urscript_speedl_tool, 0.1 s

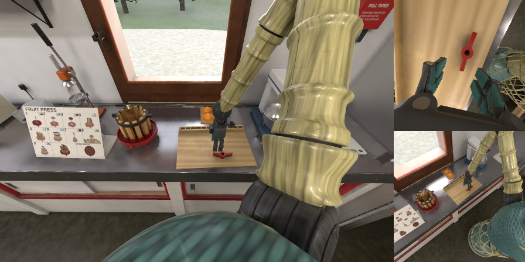R 110 636 537, 0 100 1, 1 1 -100, 66. Base. Head -40 45. Camera 753, 0 71 71, 100 0 0

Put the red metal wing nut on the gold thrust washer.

speedl(in_tool([0.102, 0.037, 0.087, -0.01, 0.00, 0.04]), a=5)
rq_move(106)
set_base([0.000, 0.000, 0.00])
set_head([0.00, 0.00])
